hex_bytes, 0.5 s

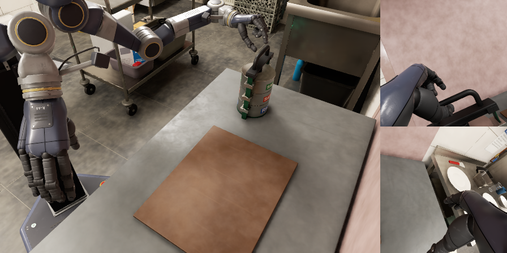R -223 423 327, 0 100 0, 17 0 -99, 96, tips 15 -12 123, 21 106 124, 4 106 125, -13 107 122, -28 104 102. L 232 470 886, 42 61 -67, -53 77 36, 20, tips 15 -22 125, 15 -72 126, 7 -43 74, -10 -41 65, -21 -39 59. Base. Camera 738, 0 70 72, 100 1 0

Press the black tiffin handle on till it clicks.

8008008008008008000008008008008008008008008008008008008008008008008067F4754800800800CB280080080080080080080080080080080080080080580F800800800
